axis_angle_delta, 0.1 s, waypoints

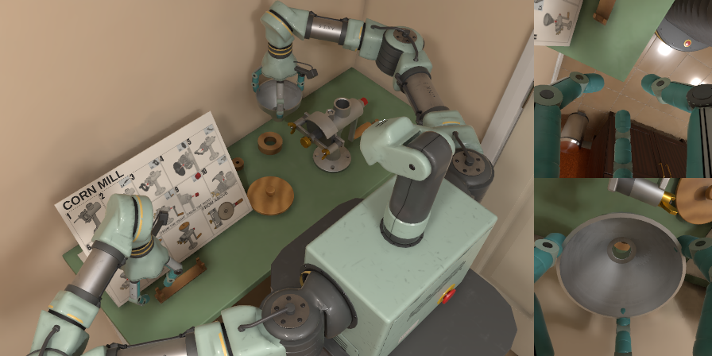R 593 -262 205, 0 0 -100, 18 98 0, 115, tips 0 -68 147, 55 32 147, -56 33 147. L 358 301 210, -1 0 -100, -52 -85 1, 45, tips 0 30 146, 26 -15 147, -26 -15 147. Base. Camera -187 478 1227, 46 -41 -79, -67 -75 0

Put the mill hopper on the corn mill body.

right position: -1.9 -1.4 6.3; rotation: 0.00 0.00 -1.00 11.5; gripper: 10.0; thumb: 0.0 1.5 0.1; index: -2.1 -1.2 0.0; middle: 2.0 -1.3 0.0
left position: 0.0 -0.1 0.0; rotation: -0.49 -0.24 -0.83 0.7; gripper: 4.4; thumb: 0.0 -0.1 0.0; index: 0.0 0.0 0.0; middle: 0.1 0.0 0.0
base: 0.0 0.0 0.1
